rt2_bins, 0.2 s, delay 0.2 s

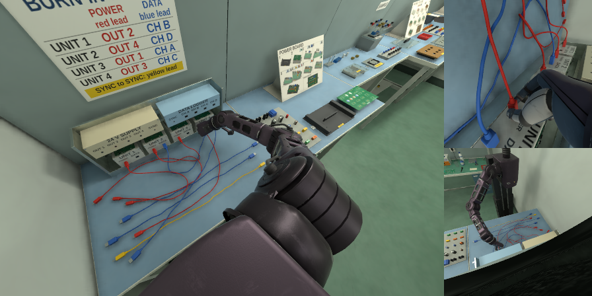R 552 -364 920, 69 -32 -65, 20 94 -26, 2, tips 13 29 104, 14 50 105, 6 38 54, -9 35 48, -18 35 44. Base. Head -45 55. Camera 101 -54 1525, 41 -40 -82, -71 -71 0

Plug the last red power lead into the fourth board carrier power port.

0 131 126 129 128 128 128 255 128 130 126 128 125 126 128 128 128 128 128 128 128 128 128 128 128 128 128 128
